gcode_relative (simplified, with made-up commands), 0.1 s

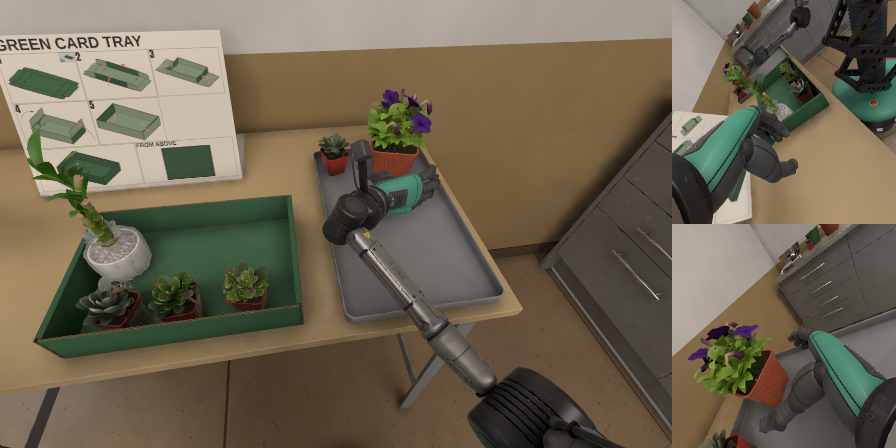R 626 -231 884, 93 -19 -31, -20 -98 -1, 96, tips 15 -24 116, 21 117 117, 4 118 119, -13 118 114, -28 114 95. L 483 472 963, 0 -7 -100, 2 100 -7, 37, tips 15 -21 124, 21 -73 126, 4 -73 125, -12 -73 121, -27 -75 109. Base. Head -10 40. Camera 143 -14 1282, 66 -13 -74, -17 -98 2

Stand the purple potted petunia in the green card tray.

T1 G91 G1 X7.4 Y-2.3 Z-2.0 A0.0 B-0.1 C-0.3 S96.0
